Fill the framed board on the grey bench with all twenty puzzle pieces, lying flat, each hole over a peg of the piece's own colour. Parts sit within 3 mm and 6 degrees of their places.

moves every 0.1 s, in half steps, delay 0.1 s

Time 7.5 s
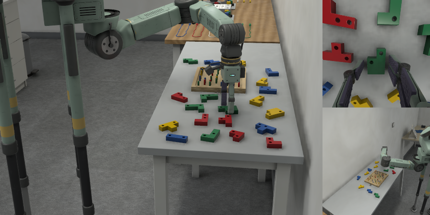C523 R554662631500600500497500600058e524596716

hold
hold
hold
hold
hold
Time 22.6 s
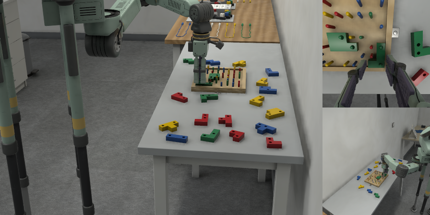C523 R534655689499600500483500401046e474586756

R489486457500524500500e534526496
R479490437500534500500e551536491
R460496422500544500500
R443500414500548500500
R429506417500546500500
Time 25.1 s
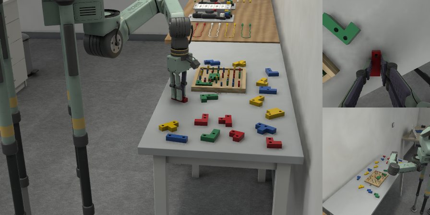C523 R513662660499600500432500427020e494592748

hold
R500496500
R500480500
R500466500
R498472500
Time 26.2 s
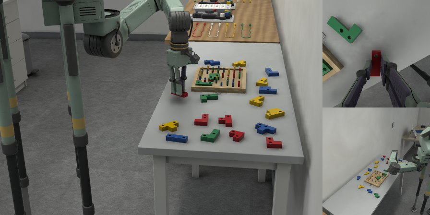C523 R513657660499600500430500429020e493590748

R532460545500558500500
R542470558500574500500
R546486565500584500500e474558529
R548498567500586500500e472546525
R548500565502586498500e467514520
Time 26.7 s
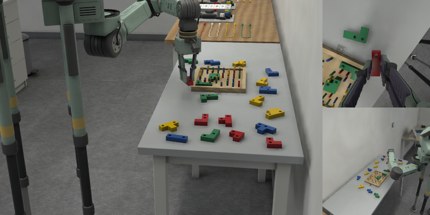C523 R522649673499600499403499477020e486600755

R548500565502586498500e472512515
R548500565502586498500e470498513
R548502565500586500500e475500510
R548500567500588500500e477492508
R548500565500588498500e479494508
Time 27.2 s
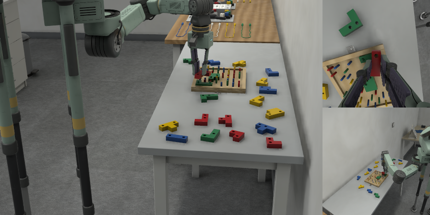C523 R533650689500600500411500545020e478603759

R548500565502586498500e489506506
R548500565502586498500e494506503
R545504563502584500500e494492501
R543506560500580500500e498496500
R537508550500570498500
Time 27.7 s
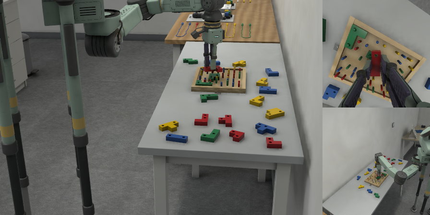C523 R547650708499600500477500597020e475602761

R529510538502552498500
R518508523502532500500
R508504509502516500500
R502502502500506500500
hold
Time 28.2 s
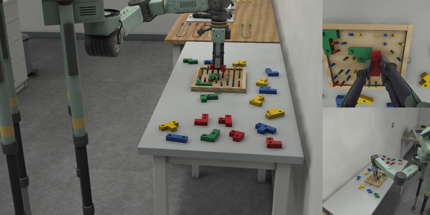C523 R554652717500600500517500599020e476605761

hold
R498502500
R498506500500500498500
R498508500
R498510500500498498500
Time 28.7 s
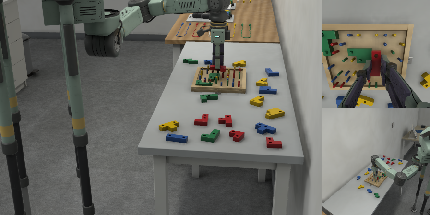C523 R553653717500600500517500598020e476605761

R500512500
R500512502500500500500
R500510500
R500506500
R500502500500500500510
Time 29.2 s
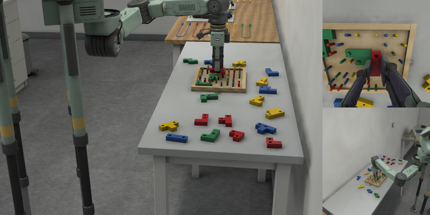C523 R553655717501600500517500599020e475607761

R500500500500500500504
hold
hold
hold
hold
R500480500
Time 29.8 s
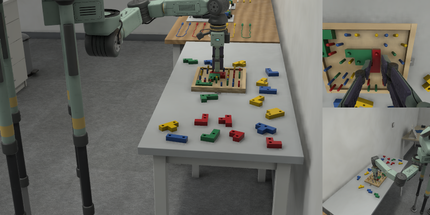C523 R553656717501600500517500599024e475607761

R500462498
R500470486
R499490470500500500540
R498502440500498500540
R497502413500498500540
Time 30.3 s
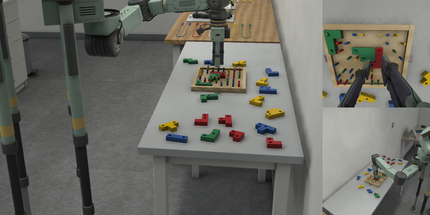C523 R553650714501600500517500599025e476604760

R498504393500498500540
R498504379500498500540
R497504375500498502534
R497504375
R497504375498498500500
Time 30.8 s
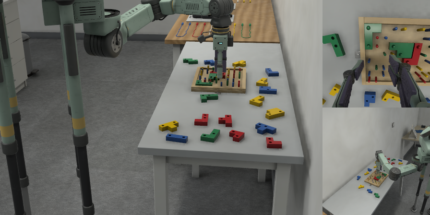C523 R552651685500600501515499599063e492601752

R495504377498496500500
R495504375
R497504373498498500500
R497504375498498498500
R497504375500496498500
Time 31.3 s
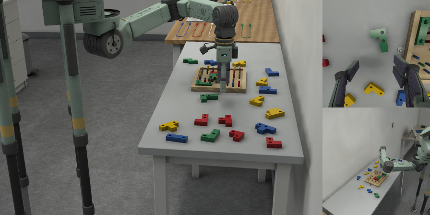C523 R551652652500600500512500599079e513598733

R497504375
R497502377498498500500
R497504385498498500500
R497502399
R498502427
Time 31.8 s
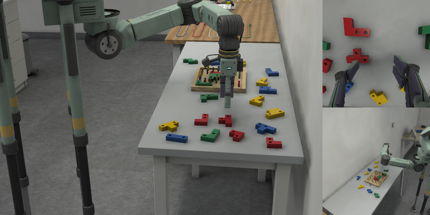C523 R551653619500600501510499600079e527596706

R499502458
R501500482498498500500
hold
hold
hold
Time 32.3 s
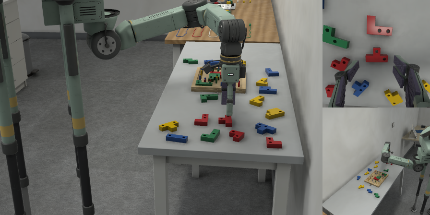C523 R550654608500600500509500600079e530596696

hold
R500520502500502498500
R500538502
R500542502
R502534502
